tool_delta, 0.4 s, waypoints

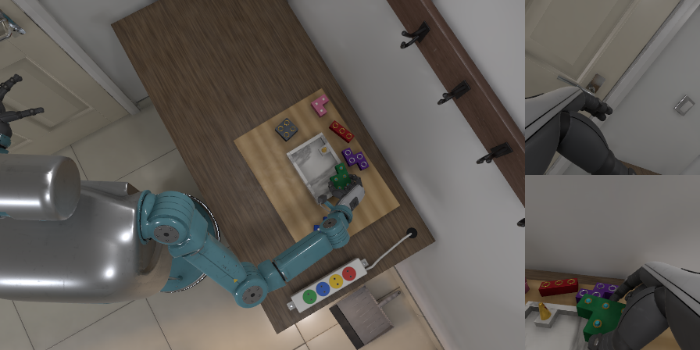R 244 1289 197, -22 76 61, 94 0 34, 34, tips 15 12 124, 15 79 125, 6 45 63. L -676 1116 419, 78 13 61, 61 7 -79, 96, tips 15 12 123, 21 -106 124, 4 -106 125. Camera 1371, -1 99 16, 100 1 0

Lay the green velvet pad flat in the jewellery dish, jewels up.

R510496522514500483485t501515498i501486498m500500500
